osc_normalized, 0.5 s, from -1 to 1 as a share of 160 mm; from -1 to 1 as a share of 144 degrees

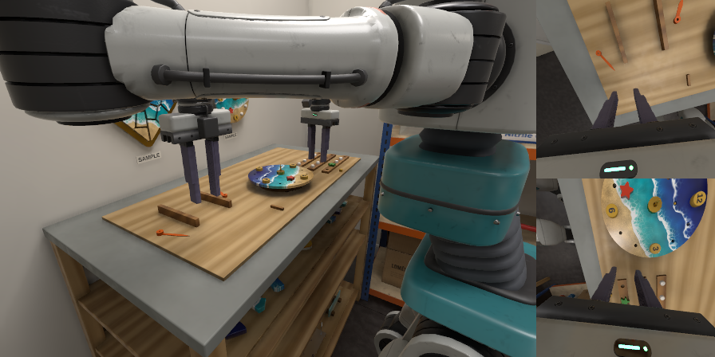R 458 -220 80, 0 0 -100, 99 -11 0, 43. L 419 285 121, 0 0 -100, -2 -100 0, 37. Base. Camera -15 566 334, 63 -69 -35, -75 -67 -2

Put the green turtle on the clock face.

[0.023, -0.643, -0.145, 0.000, -0.002, 0.091, 0.34, 0.000, 0.000, 0.000, 0.000, 0.000, 0.000, 0.42, 0.000, 0.000, 0.000]
